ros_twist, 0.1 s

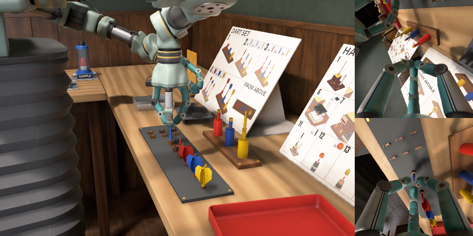R 457 -26 857, 0 0 -100, 50 -87 0, 14, tips 0 -15 147, 13 8 147, -13 8 147. L 585 69 907, 19 -91 -37, -7 36 -93, 0, tips 0 9 146, 7 -2 146, -6 -4 146. Base. Camera 82 -823 1164, 42 85 -32, 89 -45 -1

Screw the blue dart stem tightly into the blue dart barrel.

right_twist: {linear: {x: 0.001, y: -0.005, z: -0.087}, angular: {x: 0.00, y: -0.04, z: 0.00}}
right_gripper: {position: 0.014}
right_thumb: {thumb_x: 0.000, thumb_y: 0.000, thumb_z: 0.000}
right_index: {index_x: 0.000, index_y: 0.000, index_z: 0.000}
right_middle: {middle_x: 0.000, middle_y: 0.000, middle_z: 0.000}
left_twist: {linear: {x: 0.000, y: 0.000, z: 0.000}, angular: {x: 0.00, y: 0.00, z: 0.00}}
left_gripper: {position: 0.000}
left_thumb: {thumb_x: 0.000, thumb_y: 0.000, thumb_z: 0.000}
left_index: {index_x: 0.000, index_y: 0.000, index_z: 0.000}
left_middle: {middle_x: 0.000, middle_y: 0.000, middle_z: 0.000}
cmd_vel: {linear: {x: 0.000, y: 0.000}, angular: {z: 0.00}}
